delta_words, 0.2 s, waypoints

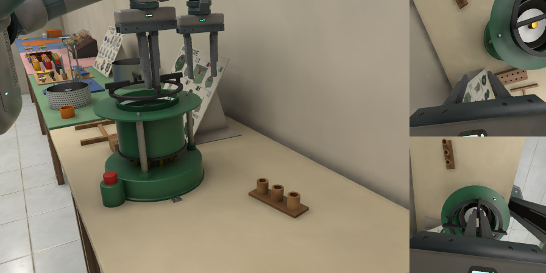R -133 201 870, 0 100 0, -89 0 -45, 8. L -18 233 1096, 0 100 0, -95 0 -32, 60. Base. Camera 1274, -2 37 93, 100 5 0

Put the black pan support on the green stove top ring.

R down 6 away 1 tipaway 1 ccw 1 close 8 L right 0 tipaway 0 B500500500
